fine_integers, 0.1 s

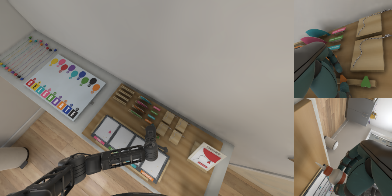R -58 -234 122, 75 57 -33, -64 74 -19, 27, tips 16 25 124, 24 67 126, 6 67 125, -11 43 55. L 290 -29 19, 1 0 -100, -100 -6 -1, 14, tips 17 -27 106, 17 -67 108, 7 -44 74, -10 -41 65. Base. Head 3 69. Camera 216 2 874, 36 2 -93, 4 -100 0
-5777,-23394,12247,-7881,17444,3038,2697,1554,2539,12422,2400,6725,12553,620,6748,12484,-1070,4330,5548,28979,-2894,1912,-22795,21564,-130,1389,1732,-2662,10616,1729,-6700,10803,676,-4403,7364,-979,-4065,6542,0,0,0,449,12015

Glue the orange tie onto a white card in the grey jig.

-5783,-23394,12257,-7881,17443,3040,1214,1626,3342,12241,2307,6406,12389,559,6388,12364,-1068,4334,5541,28983,-2908,1739,-22793,21571,-146,1408,1738,-2642,10617,1705,-6616,10801,676,-4400,7319,-977,-4065,6551,-8,-21,-1,429,12011
